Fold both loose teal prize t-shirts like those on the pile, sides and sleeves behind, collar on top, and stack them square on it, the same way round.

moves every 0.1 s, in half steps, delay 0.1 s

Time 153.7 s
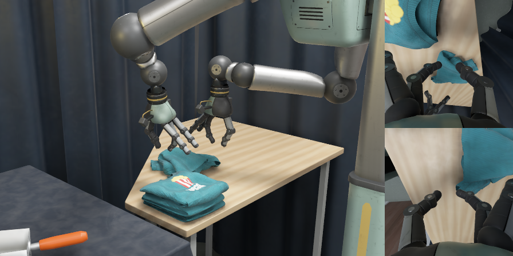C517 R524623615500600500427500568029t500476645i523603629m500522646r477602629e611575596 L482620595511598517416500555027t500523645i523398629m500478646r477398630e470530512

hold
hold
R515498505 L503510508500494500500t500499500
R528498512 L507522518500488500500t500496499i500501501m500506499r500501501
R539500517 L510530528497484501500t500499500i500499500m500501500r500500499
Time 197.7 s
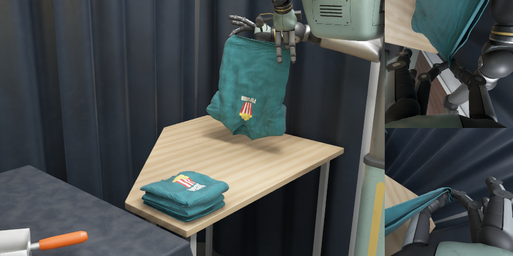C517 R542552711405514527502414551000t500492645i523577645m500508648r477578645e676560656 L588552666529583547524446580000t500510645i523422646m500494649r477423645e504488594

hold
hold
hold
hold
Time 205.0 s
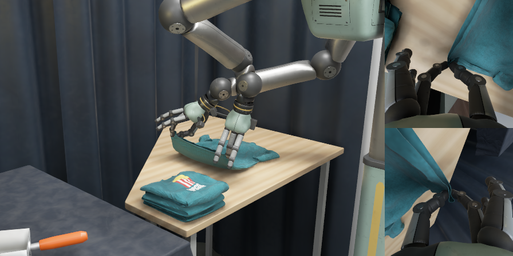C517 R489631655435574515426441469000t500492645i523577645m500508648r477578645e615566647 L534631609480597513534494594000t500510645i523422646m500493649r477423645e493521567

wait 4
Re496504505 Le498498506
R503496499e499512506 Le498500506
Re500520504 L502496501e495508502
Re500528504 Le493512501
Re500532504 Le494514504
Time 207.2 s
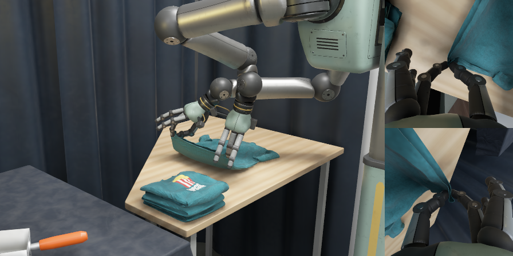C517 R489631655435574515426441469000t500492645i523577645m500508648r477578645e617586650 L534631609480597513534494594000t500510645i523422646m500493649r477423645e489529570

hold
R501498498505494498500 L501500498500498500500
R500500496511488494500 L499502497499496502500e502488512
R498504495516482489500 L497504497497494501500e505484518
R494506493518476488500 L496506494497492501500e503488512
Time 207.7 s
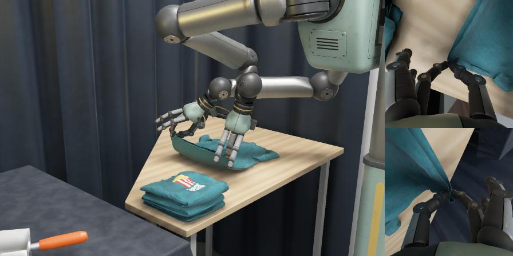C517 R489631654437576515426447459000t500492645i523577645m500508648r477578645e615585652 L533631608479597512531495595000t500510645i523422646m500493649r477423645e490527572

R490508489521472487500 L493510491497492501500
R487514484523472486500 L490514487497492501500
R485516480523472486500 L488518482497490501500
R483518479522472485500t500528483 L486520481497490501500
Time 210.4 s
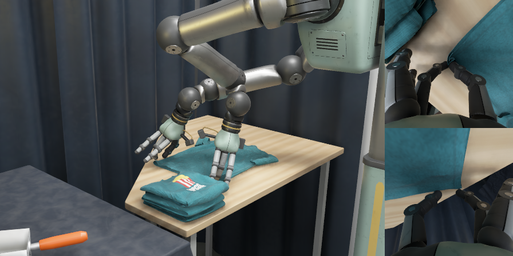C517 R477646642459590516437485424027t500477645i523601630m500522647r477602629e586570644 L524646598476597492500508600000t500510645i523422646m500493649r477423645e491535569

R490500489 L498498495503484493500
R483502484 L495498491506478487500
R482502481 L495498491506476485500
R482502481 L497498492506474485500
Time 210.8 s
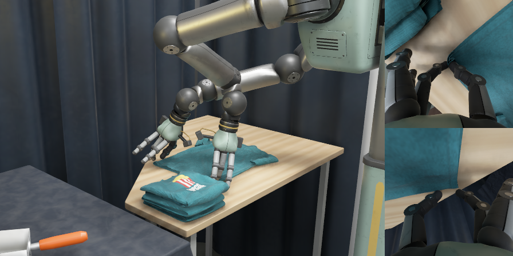C517 R474646640459590516437485424027t500477645i523601630m500521647r477602629e582567640 L523646596484598492488506599000t500510645i523422646m500493649r477423645e487534561

R483502484 L497500492506476487500
R485488485498504499500e469470482 L497498492506476487500
R492470488496512498500e480478491 L497498492506476485500
R498458490494516499500e487484499 L495498491506474485500
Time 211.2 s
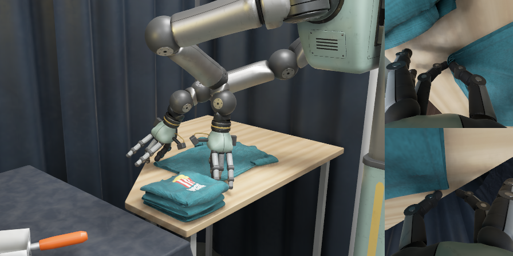C517 R469645637460590516435485425027t500477645i523601630m500521647r477602629e577563636 L522646595495600495470504595000t500510645i523422646m500493649r477423645e483534551

R502460490492518499500e488484502 L497498492506474487500
R503466497492520499500e490488502 L498498490506476487500
R509472500491522500500 L497498492508476486500
R516474503491524500500 L495498491508476486500
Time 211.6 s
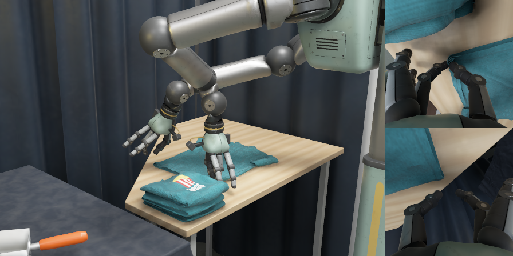C517 R469638635463591517425481436027t500477645i523601630m500521647r477602629e576562638 L521645593507600499453504588000t500510645i523422646m500493649r477423645e481533540

R524474504491524500500 L496500489506476487500
R534474506491524500500 L498500490506476487500
R544474508489528500500 L497498492506474485500
R554476510489530500500 L499498493505480489500
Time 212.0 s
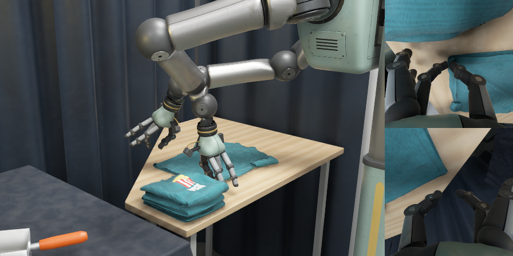C517 R474633636465592517416477451027t500477645i523601630m500521647r477602629e581567639 L520646592515599505440505580000t500510645i523422646m500493649r477423645e481534532

R562476512488532502500
R574478515488532502500
R582480516489534500500
R586484513489534500500
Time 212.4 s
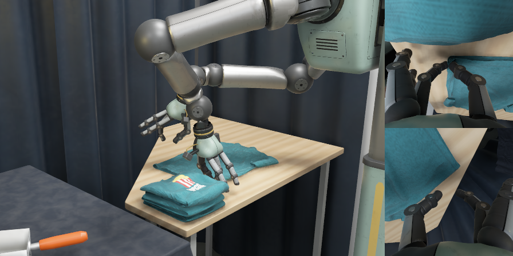C517 R487628638468593517407473474026t500477645i523601630m500521647r477602629e593578639 L519646591520598509433507574000t500510645i523422646m500493649r477423645e481534527

R588488512489534500500
R588492512487536499500
R587496510487536499500
R584498508490534498500
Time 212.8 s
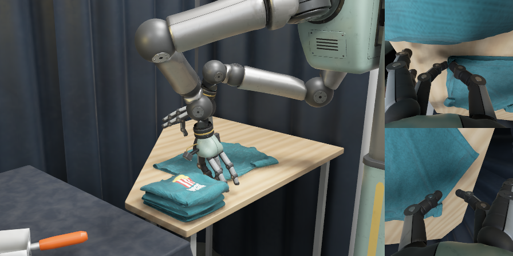C517 R509625641473595516404472506026t500477645i523601630m500521647r477602629e613590632 L519645591520598509433507574000t500510645i523422646m500493649r477423645e481534527

R583500505490534498500
R585504504491534496500
R585506504493532497500
R584506502493530497500
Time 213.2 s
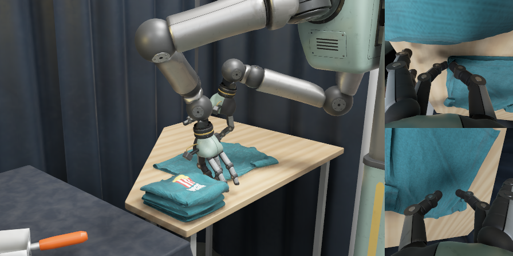C517 R525626642478596515408474529026t500477645i523601630m500521647r477602629e623593628 L519645591520598509433507574000t500510645i523422646m500493649r477423645e481534527

R584508502491530496500
R580508502493528497500
R579510499493526495500
R576510500493524495500
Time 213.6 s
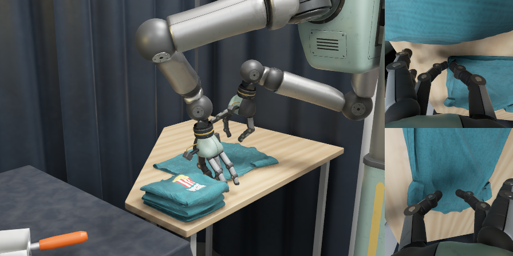C517 R545628642484598514418479553026t500477645i523601630m500521647r477602629e641596623 L519645591520598509433507574000t500510645i523422646m500493649r477423645e481534527

R572512501494522498500
R568512499494520498500
R564512499494520498500
R562512498494518498500
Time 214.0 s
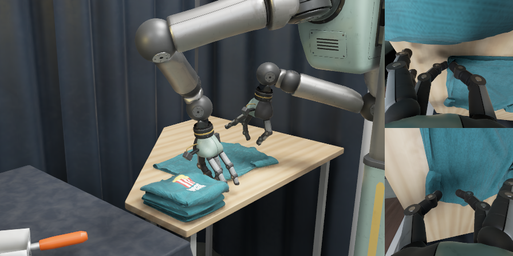C517 R561630642488599511427483567026t500477645i523601630m500521647r477602629e655595619 L519645591519598509433507574000t500510645i523422646m500493649r477423645e481534527

R562512498496518498500
R548510499496514498500
R524504500
hold
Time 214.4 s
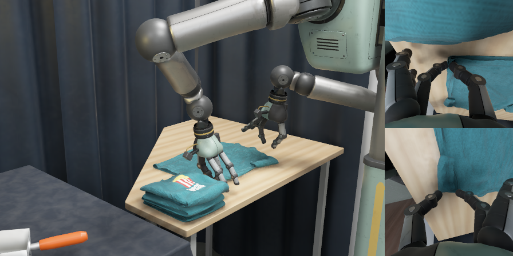C517 R572633642490599510436486575026t500477645i523601630m500521647r477602629e663593615 L519645591519598509433507574000t500510645i523422646m500493649r477423645e481534527

R500500500
hold
R503504497
R508512492500502500500
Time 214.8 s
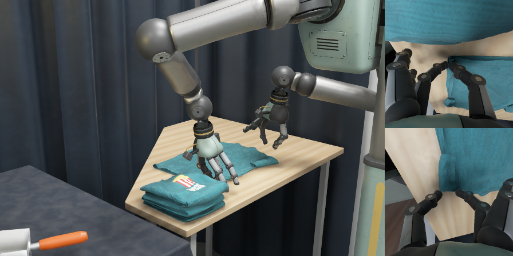C517 R571633642490599510435486575026t500477645i523601630m500521647r477602629e663593616 L519646591520598509433507574000t500510645i523422646m500493649r477423645e481534527

R508522491501504498500
R509528489501506498500
R508530491498506499500
R508536492498504499500
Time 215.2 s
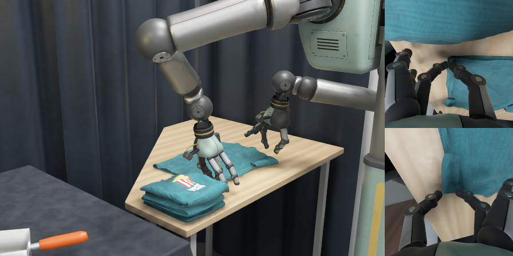C517 R573638639491599510438487577026t500477645i523601630m500521647r477602629e666592619 L519645591519598509433507574000t500510645i523422646m500493649r477423645e481534527

R505536493500504500500
R503534497500502500500
R502530501
R500526500
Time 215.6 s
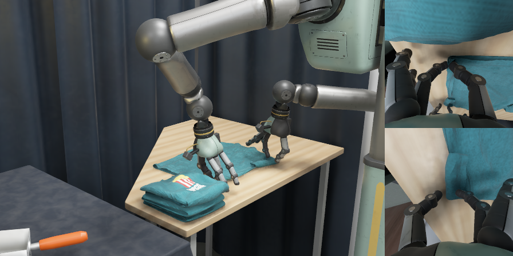C517 R574646639492599510439488578026t500477645i523601630m500521647r477602629e667592621 L519645591519598509433507574000t500510645i523422646m500493649r477423645e481534527

R501518498
R503508499
hold
hold
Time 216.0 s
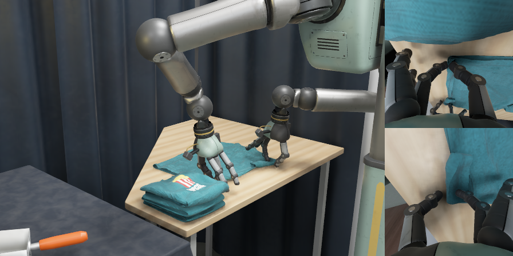C517 R574649638492599509439488578025t500478644i523601630m500521647r477602629e667592621 L519645591519598509433506574000t500510645i523422646m500493649r477423645e481534527

R499506502m500498500
R498506504t500503501m500494500
R498506506t500503501
R497506507m500494500
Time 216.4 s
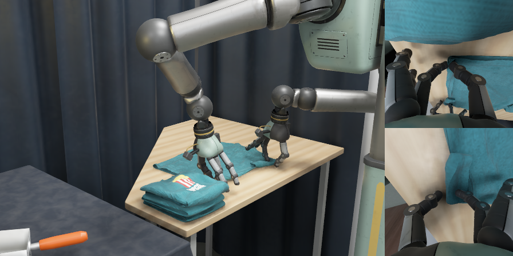C517 R573648639493599509439488579022t500478644i523601630m500518647r477602629e666592621 L519645591519598509433507574000t500510645i523422646m500493649r477423645e481534527

R497506507t500504501m500494500
R499506506m500494500
R499506506t500504501m500494500
R499508508t500505500m500494500
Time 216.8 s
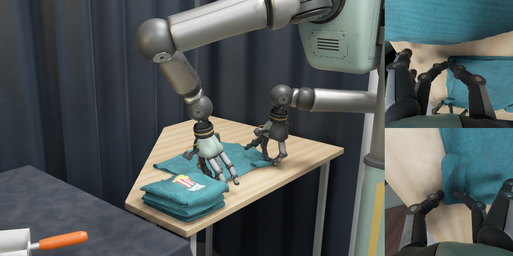C517 R572648640493599509439488579013t500481645i523601630m500512647r477602629e665592621 L519645591519598509433507574000t500510645i523422646m500493649r477423645e481534527

R499508508t500505500m500494500
R499508506t500505500m500494500
Rt500505500m500494499
Rt500505500m500494500
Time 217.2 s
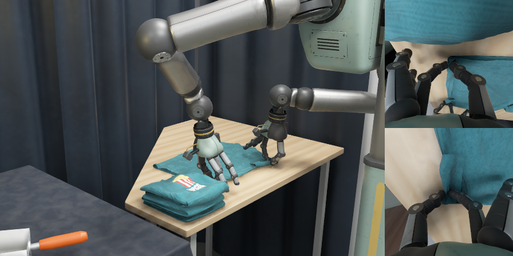C517 R571649641492599509439488579003t500486645i523601630m500506647r477602629e665593621 L519645591519598509433507574000t500510645i523422646m500493649r477423645e481534527

R504506502504500502500t500505500m500499500
R504506500506500502500t500506500
R504508502505500504500t500506497i500501499m500489495r500499501
R504508502505500504500t500516492i500498501m500473485r500496503
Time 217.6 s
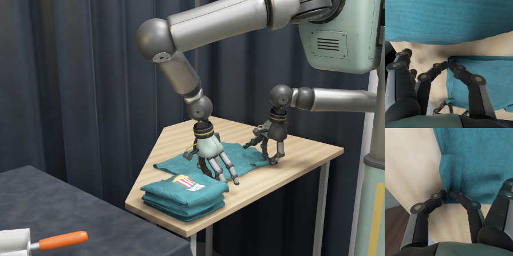C517 R572648641491599512440485578001t500488646i523601630m500507648r477602629e667592625 L519645591519598509433507574000t500510645i523422646m500493649r477423645e481534527

Rt500525486i500495504m500461473r500494505
Rt500527484i500493506m500459469r500494505
Ri500494504r500494505
Ri500496503r500494505
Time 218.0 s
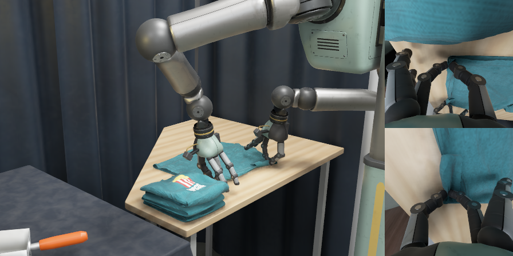C517 R571648641490599514440483578000t500489645i523594637m500506647r477597634e667592628 L519645591519598509433507574000t500510645i523422646m500493649r477423645e481534527

R502504501i500497502r500493505 L502498501
R501496503i500495503r500493504 L499494502e498492506
R498488506i500497502r500493504 L498492504
R495478507i500497502r500493504 L498490504
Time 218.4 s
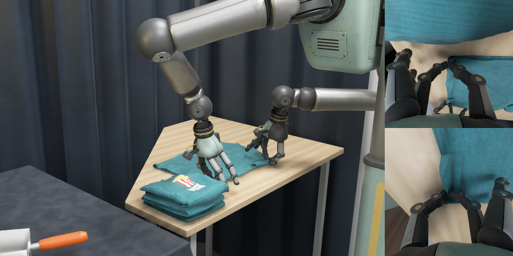C517 R571648641490599514440483578000t500489645i523588640m500506647r477589639e667592627 L519645591519598509433506574000t500510645i523422646m500493649r477423645e481532528

R492470508i500497502r500493504 L497488501
R493470506i500498501r500493504 L495488502
R496476505r500494503 L497490503
R498486504i500499500
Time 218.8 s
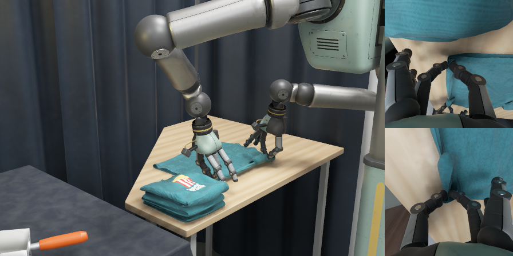C517 R569642643490599514440483578000t500489645i523586642m500506647r477581644e665592625 L518643592519598509433507574000t500510645i523422646m500493649r477423645e481531527

Ri500498501r500497501
Ri500497501
Ri500496502
hold
Ri500496502
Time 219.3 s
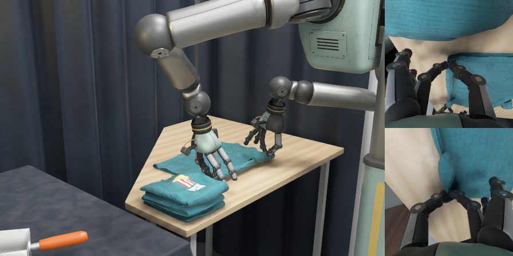C517 R569641643490599514440483578000t500489645i523580644m500506647r477577645e664593625 L518642592519598509433507574000t500510645i523422646m500493649r477423645e481531527

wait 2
R500498500
R496494505500498500500i500499500 L498496504
R492488509500496500500 L493492506
R488484512500494500500i500499500 L490490509
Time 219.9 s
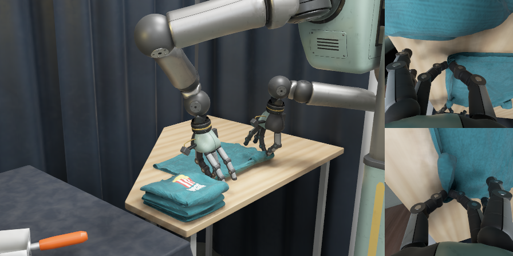C517 R568640644490599513439483577000t500489645i523578645m500506647r477577645e663593624 L517642593519598509433507574000t500510645i523422646m500493649r477423645e480531528

R484482517500494500500 L487488510
R480484522500492500500 L486490511
R478486525502490501500 L483492514
R475492526501490503500 L482494516
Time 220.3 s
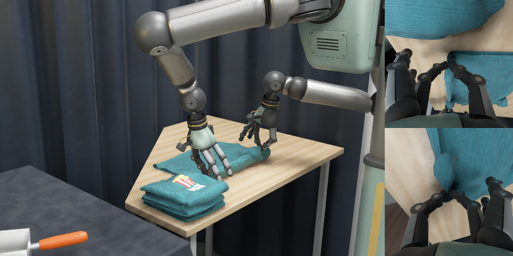C517 R563637649489599513434483573000t500489645i523577645m500506647r477577645e657594621 L513640595520598509433507574000t500510645i523422646m500493649r477423645e480530529

R473496527499490502500 L482496516
R472500525500490500500 L484500517
R472498525502488501500 L482500516
R474500526500488500500 L482502516
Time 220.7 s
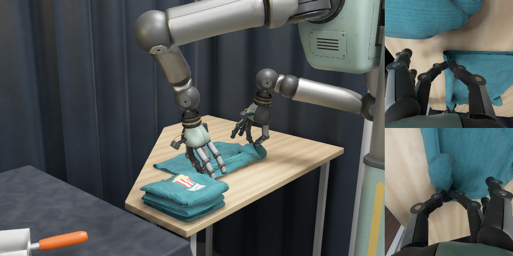C517 R557637655487598512428482567000t500489645i523577645m500506647r477577645e649595620 L509640599520598509433507574000t500510645i523422646m500493649r477423645e480529532

R473502523500490500500 L483502514
R475508522500492500500 L485506513
R475514522500492500500 L485510513
R479518519500492500500 L486512511
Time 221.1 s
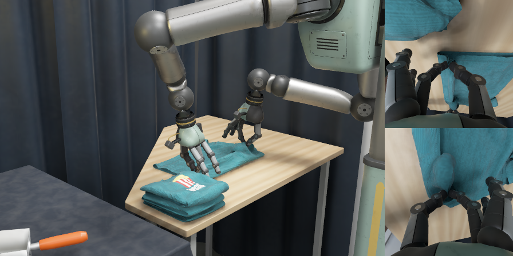C517 R551639660487599511424483562000t500489645i523577645m500506647r477577645e641595621 L505642603520598509434507574000t500510645i523422646m500493649r477423645e480530535

R480518515500492500500 L489512510
R484516511500494500500 L492510508
R491514507500496500500 L496506505500500500500
R498508504 L499502502
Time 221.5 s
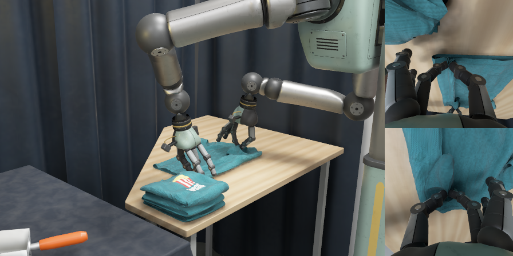C517 R547643662487599510421484559000t500489645i523577645m500506647r477577645e637595623 L503644604520598509434507574000t500510645i523422646m500493649r477423645e481531537

L500500500
R502498501500500500500
hold
hold
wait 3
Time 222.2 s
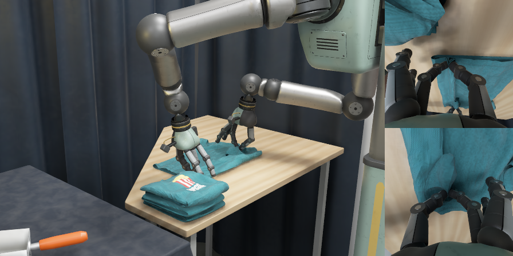C517 R547643663487599510420484558000t500489645i523577645m500506647r477577645e637595623 L502644604520598509433507574000t500510645i523422646m500493649r477423645e481532537

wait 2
R496500505
R492500509 L502500501
R488502512 L500502500
R485502513 L500502500
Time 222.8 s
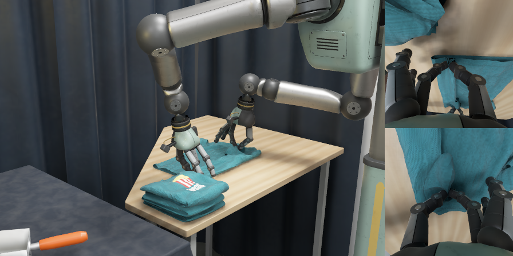C517 R545644665487599510420484558000t500489645i523577645m500506647r477577645e635595624 L502645605520598509433507574000t500510645i523422646m500493649r477423645e481532537

R485502513 L503502499
R489500510 L503502499
R496500505
hold
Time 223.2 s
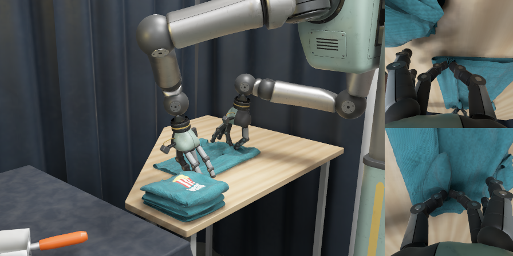C517 R542644667487599510421484559000t500489645i523577645m500506647r477577645e632595626 L502646605520598509433507574000t500510645i523422646m500493649r477423645e481532537

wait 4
Rt500522487i500504498m500466476r500504498 Lt500490495i500496498m500520489r500496498
Rt500507495i500514492m500487491r500515492 Lt500500498i500487493m500505495r500487493
Rt500492500i500516491m500509499r500516491 Lt500510500i500482489m500490498r500481489
Rt500489501i500519488m500516500r500518489 Lt500512500i500484490m500487498r500483489
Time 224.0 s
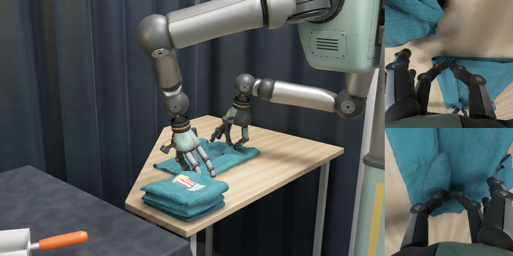C517 R542644667487599510420484559000t500488644i523585641m500506646r477585641e632595626 L502646604520598509433507574000t500510644i523415642m500493648r477416642e481532537

Rt500488501i500515490m500518501r500514489 Lt500513500i500487491m500485499r500488492
Rt500492501m500512501 Lt500507500i500491492m500492500r500492494
Rt500496500m500504500 Lt500503500r500494496
Rt500499500r500502498 Li500497497
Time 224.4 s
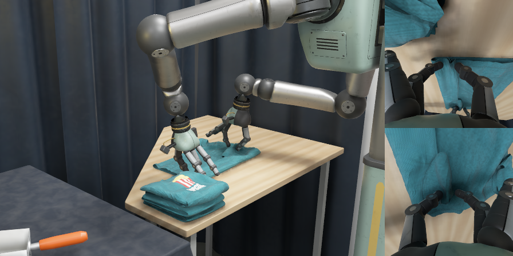C517 R542644667487599510420484559027t500477645i523601630m500522647r477599632e632595626 L502646604520598509433507574024t500522645i523400632m500480646r477400631e481532537

Ri500502498m500499500r500502498 Li500498498
hold
R498498506 L496498505r500498498
R491498511r500505495 L489500510
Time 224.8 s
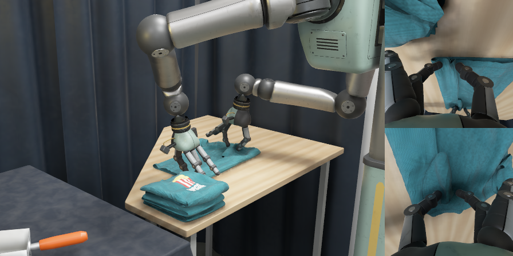C517 R542644667487599510420484559027t500477645i523601631m500522647r477597634e632595626 L502646605520598509433507574025t500522645i523402633m500480646r477399631e481532538

R485498515 L482500516i500498498
R479500519 L480500522
R475498522498502499500 L476498525500498500500i500495495
R476496520 L477496523501494503500i500494495e501494522
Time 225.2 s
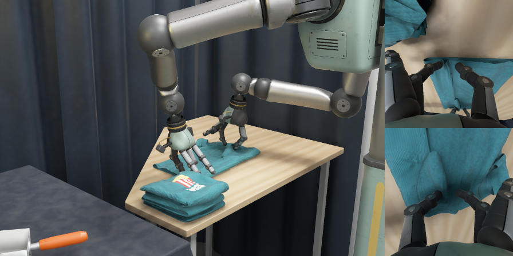C517 R538644671488599509421484559027t500477645i523601631m500521647r477598633e626593629 L498646609520598509433507574025t500522645i523403634m500480646r477399631e481532542

R477486518497506497500 L479488519502490505500
R476474516496508494500 L482478516504486506500i500497497
R475468513496510494500 L485474515502486505500i500498498
R477470512494510493500 L485474515500490504500
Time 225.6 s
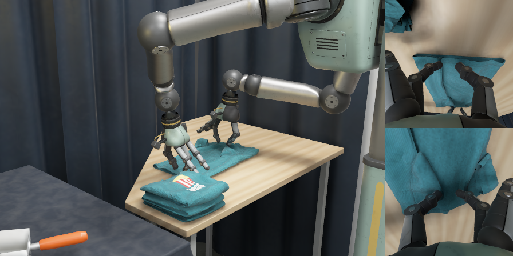C517 R532640675491599507423489563027t500477645i523601631m500521647r477598633e617591632 L493643613516598512427504568025t500522645i523399631m500480646r477399631e481530542

R477472512492510492500 L487472516501496503500
R477472514492510492500 L487472516i500499499
R482476512492508492500 L489476510
R486480507494508493500 L492478508
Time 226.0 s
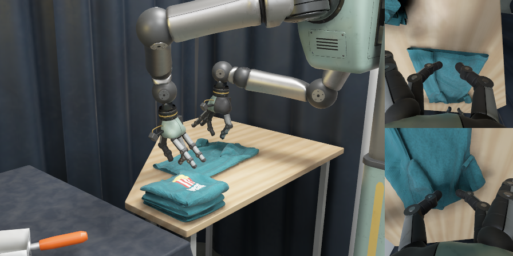C517 R527635678497600502428497569027t500477645i523601631m500521647r477598633e607586635 L489638616514598513425502566025t500522645i523398630m500480646r477399631e480527543

R495488502 L497486503
R500494500 L502494501
hold
hold
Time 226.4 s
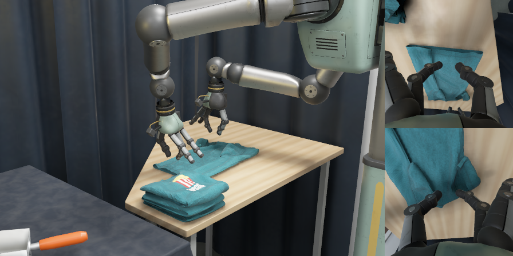C517 R525633678500600500430500571027t500477645i523601631m500521647r477598633e605585636 L488635617514598513425502566025t500522645i523398629m500480646r477399631e480526543

hold
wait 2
R504500502
hold
hold
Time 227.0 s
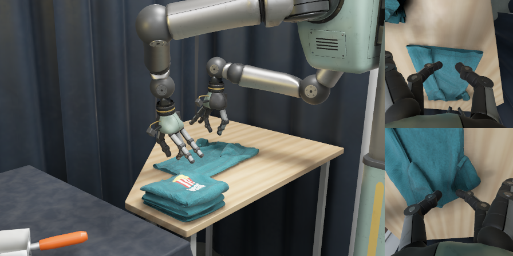C517 R525633678500600500430500571027t500477645i523601631m500521647r477598633e605585636 L488635617514598513425502566025t500522645i523398629m500480646r477399631e480526544

hold
B505500500
B516500500
B528501500
B535501500
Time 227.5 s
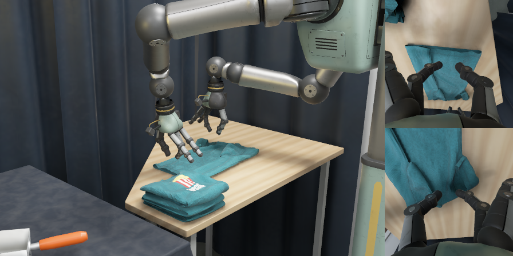C517 R524632680499600501430499571027t500477645i523601631m500521647r477598633e603585638 L487635618514598513425502566025t500522645i523398629m500480646r477399631e478527545

B535501500
B527500500
B514500500
hold
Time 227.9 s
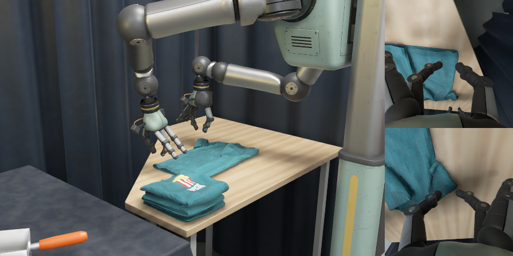C517 R511634691500600500430500571027t500477645i523601631m500521647r477598633e592585648 L474636629515598512425503566025t500522645i523398629m500480646r477399631e467527555

hold
hold
hold
hold
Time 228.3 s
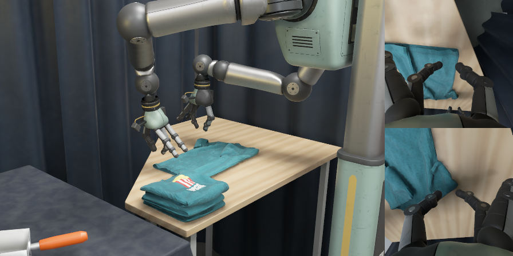C517 R513632689499600501430499571027t500477645i523601631m500521647r477598633e592585648 L476635628514598513425502566025t500522645i523398629m500480646r477399631e467526555

hold
hold
hold
hold
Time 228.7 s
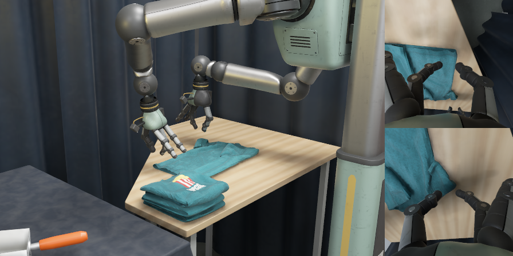C517 R512633690500600500430500571027t500477645i523601631m500521647r477598633e592585648 L475636629514598513425502566025t500522645i523398629m500480646r477399631e467526555

R503504503500494500500 L502502505
R502510510498488499500 L500508511
R502516512499484497500 L498516514
R502522510499480497500 L500520515497500501500
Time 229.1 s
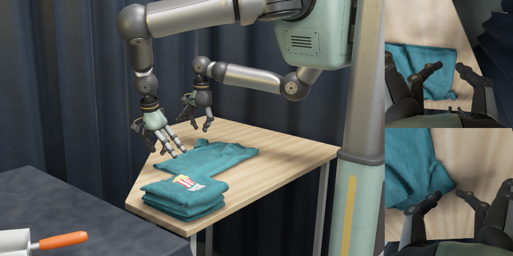C517 R512635691501600500426501567027t500477645i523601631m500521647r477598633e591585649 L474637630514598513425502566025t500522645i523398629m500480646r477399631e467528557

R505528509498478499500 L501524513
R506532507498480499500 L502526510
R503536503499484497500 L502530505
R502540501499490497500 L501532503
